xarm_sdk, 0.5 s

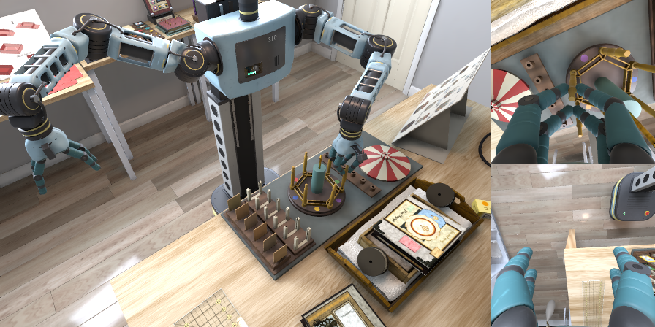R 215 -671 326, 0 0 -100, 0 100 0, 112, tips 19 -66 131, 19 66 131, -19 66 131, -19 -66 131. L 489 42 132, 0 0 -100, -33 -94 0, 7, tips 19 11 131, 19 -13 131, -19 -6 130, -19 6 130. Base. Camera 932 -556 870, -62 34 -71, 54 84 -7
right.set_servo_cartesian([215.2, -671.3, 325.8, 179.9, -0.1, 180.0])
right.set_gripper_position(850)
right.move_thumb(18.6, -65.8, 131.2)
right.move_index(18.6, 65.7, 131.2)
right.move_middle(-18.6, 65.7, 131.2)
right.move_ring(-18.6, -65.7, 131.2)
left.set_servo_cartesian([489.4, 42.2, 132.0, -179.9, 0.1, -19.2])
left.set_gripper_position(55)
left.move_thumb(18.6, 10.6, 131.1)
left.move_index(18.6, -12.8, 131.1)
left.move_middle(-18.6, -6.0, 130.3)
left.move_ring(-18.6, 6.1, 130.3)
base.move(0.0, 0.0, 0.0)

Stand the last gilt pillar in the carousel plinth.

right.set_servo_cartesian([215.2, -671.4, 325.7, 179.9, -0.1, 180.0])
left.set_servo_cartesian([490.7, 41.5, 127.4, -179.9, 0.1, -19.2])
left.set_gripper_position(0)
left.move_thumb(18.6, 5.9, 129.4)
left.move_index(18.6, -4.6, 128.3)
left.move_middle(-18.6, 0.0, 127.5)
left.move_ring(-18.6, 0.1, 127.4)
base.move(0.0, 0.1, 0.0)
